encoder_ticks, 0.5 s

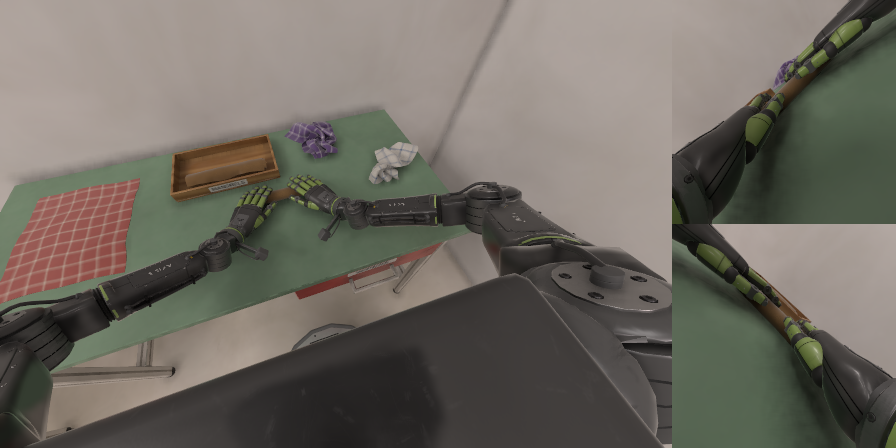R joints 50 38 -90 90 -26 -27 94, 545 -75 819, 42 24 -88, 76 44 48, 29, tips 55 104 74, 27 143 97, 4 154 102, -18 145 98, -40 123 85. L joints 51 39 -92 91 -25 -28 94, 539 81 817, 41 -22 -89, -77 44 -46, 31, tips 55 -104 75, 27 -145 93, 5 -153 102, -18 -145 97, -40 -123 85. Torso joints 479. Base. Head -18 58. Camera 88 -21 1433, 50 -16 -85, -31 -95 0
2613,2481,1027,3073,1751,1745,3117,29,55,104,74,27,143,97,4,154,102,-18,145,98,-40,123,85,2628,2491,999,3088,1764,1726,3123,31,55,-104,75,27,-145,93,5,-153,102,-18,-145,97,-40,-123,85,479,0,0,2048,1844,2708

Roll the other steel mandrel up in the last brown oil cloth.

2630,2461,1020,3028,1776,1768,3108,27,55,104,74,27,138,103,4,154,102,-18,145,97,-40,122,86,2636,2470,1004,3040,1774,1755,3121,29,55,-103,74,27,-141,99,5,-153,102,-18,-145,97,-40,-123,85,479,0,0,2048,1845,2708
